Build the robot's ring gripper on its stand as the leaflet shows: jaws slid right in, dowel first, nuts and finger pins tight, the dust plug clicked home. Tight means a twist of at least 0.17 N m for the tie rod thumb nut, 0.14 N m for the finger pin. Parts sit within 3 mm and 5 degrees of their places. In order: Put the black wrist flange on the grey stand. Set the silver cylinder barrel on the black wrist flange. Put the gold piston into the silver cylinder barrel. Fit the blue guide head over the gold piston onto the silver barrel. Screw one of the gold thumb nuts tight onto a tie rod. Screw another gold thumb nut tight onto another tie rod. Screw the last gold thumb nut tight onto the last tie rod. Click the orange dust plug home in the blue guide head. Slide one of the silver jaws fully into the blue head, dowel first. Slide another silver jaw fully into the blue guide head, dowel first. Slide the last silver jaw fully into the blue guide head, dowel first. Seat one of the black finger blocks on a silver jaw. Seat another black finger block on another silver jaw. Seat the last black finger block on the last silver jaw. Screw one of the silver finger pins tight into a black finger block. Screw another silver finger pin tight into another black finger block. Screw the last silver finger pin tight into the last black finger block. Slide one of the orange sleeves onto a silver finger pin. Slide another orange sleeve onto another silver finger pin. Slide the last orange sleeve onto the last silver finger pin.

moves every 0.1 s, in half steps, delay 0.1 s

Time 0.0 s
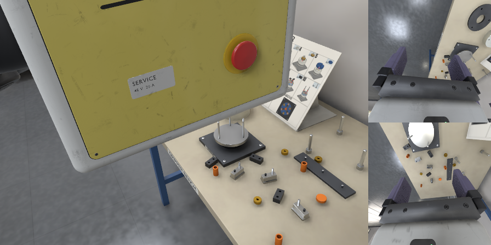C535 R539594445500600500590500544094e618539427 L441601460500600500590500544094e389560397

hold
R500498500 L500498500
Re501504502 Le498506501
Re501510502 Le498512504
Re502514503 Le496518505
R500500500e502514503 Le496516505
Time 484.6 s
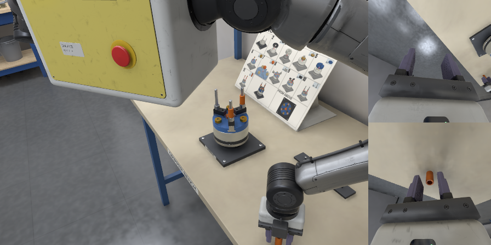C535 R543671356500600500594500467034e605574340 L453622492500600500588500453059e372564490

hold
hold
R500500500500500500466
hold
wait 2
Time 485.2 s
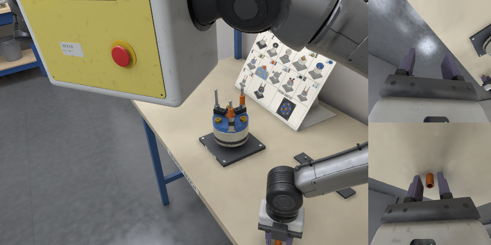C535 R543672355500600500594500467034e605575340 L453622492500600500588500453059e372564490

hold
hold
hold
hold
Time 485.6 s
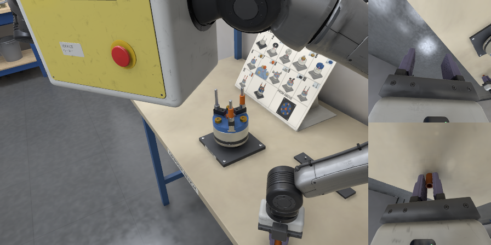C535 R543672355500600500594500467016e605575340 L453622492500600500588500453059e372564490

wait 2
R502480504
R505460506
R510446515
R513442529
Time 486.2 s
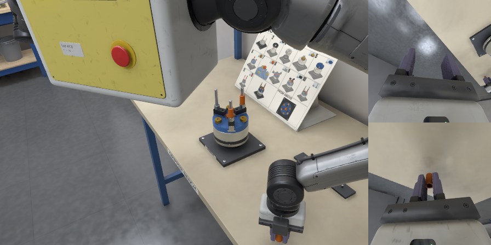C535 R544667356500600499594500467016e606572339 L453622492500600500588500453059e372564490

R518440553
R524442573
R527442587
R527442592e521476532
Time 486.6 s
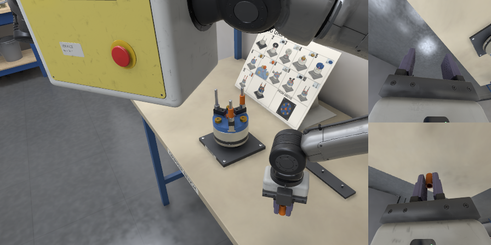C535 R548654368500600499594500467016e610565339 L453622492500600500588500453059e372564490

R525440593e521478536
R524440595
R517440595
R506440596
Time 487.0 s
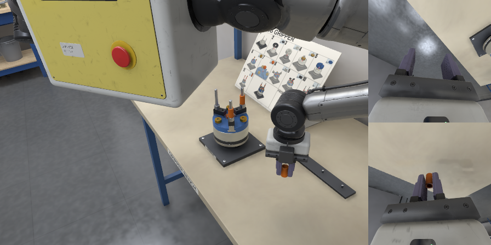C535 R553642388500600499594500467016e614560346 L453622492500600500588500453059e372564490

R493440596
R481440595
R466442592e498522598
R456444590e491524610
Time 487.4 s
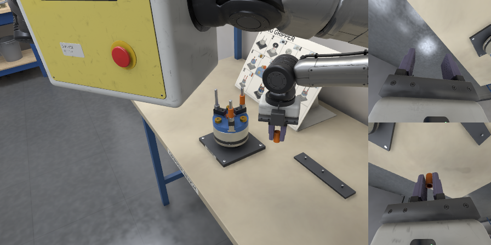C535 R551629407500600499594500467016e615562359 L453622492500600500588500453059e372564490

R448446587e483524616
R442448584
R440450585
R441454586
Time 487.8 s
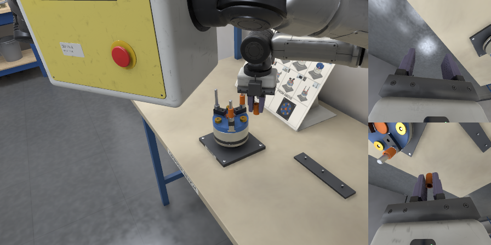C535 R540618425500600499594500467016e612567383 L453622492500600500588500453059e372564490

R440464589
R439476592
R438490594
R441500591e440504589
